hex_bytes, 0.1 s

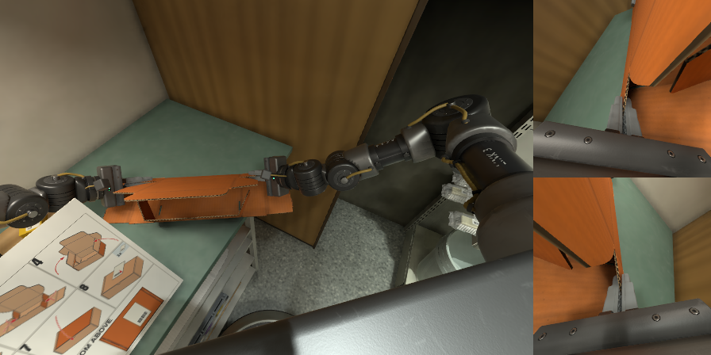R -42 576 450, -73 52 44, -10 -72 68, 2. L -367 576 425, 69 49 54, 2 73 -69, 2. Base. Camera 1389, 0 80 61, 100 0 0

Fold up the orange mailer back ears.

7F083D80691D832937FFF7FE7BF8106DF82D6C0FF1800800800
